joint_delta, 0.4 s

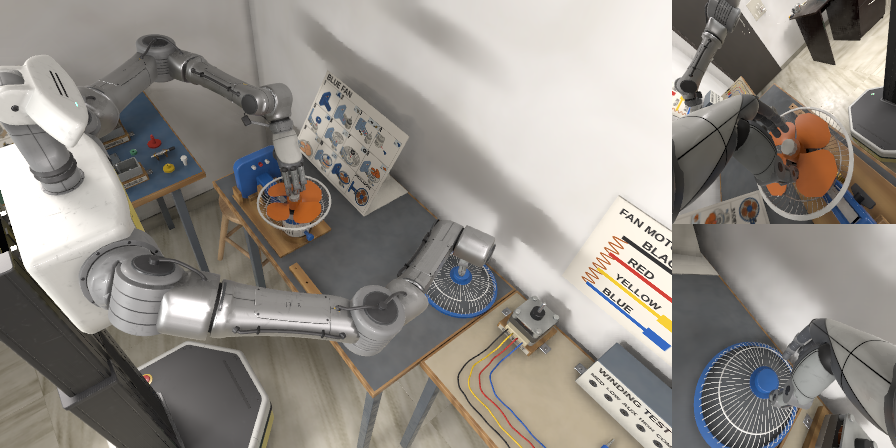R joints 59 44 -62 58 75 -42 1, 834 -325 915, 0 0 -100, 92 40 0, 36, tips 13 15 134, 17 86 135, 7 47 80, -11 43 71. L joints 63 59 -66 117 103 -57 -40, 538 121 1011, 0 0 -100, 21 98 1, 58, tips 13 -14 134, 25 -88 136, 7 -88 135, -11 -88 131. Torso joints 812. Base. Camera 121 -718 1959, 36 52 -77, 83 -56 1

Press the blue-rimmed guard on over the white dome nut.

R488450498414519533440499t500500500i500500500m500500500r499500500 L457672536583532548539502t499501500i500499500m500500500r500499500 B500500500
